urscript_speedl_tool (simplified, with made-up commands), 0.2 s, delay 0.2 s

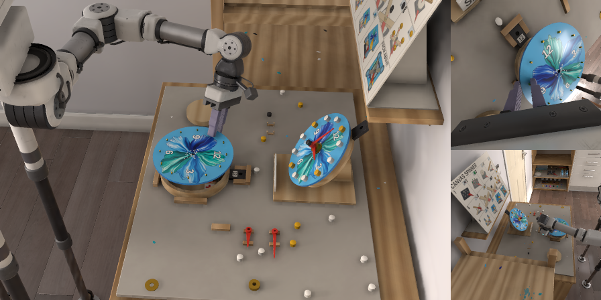R -38 998 1097, -23 90 -36, -49 -43 -76, 19. Base. Camera 1089, -1 70 72, 100 1 0

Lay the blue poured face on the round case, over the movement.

speedl(in_tool([-0.001, -0.012, 0.019, 0.02, 0.00, -0.01]), a=5)
rq_move(255)
set_base([0.000, 0.000, 0.00])
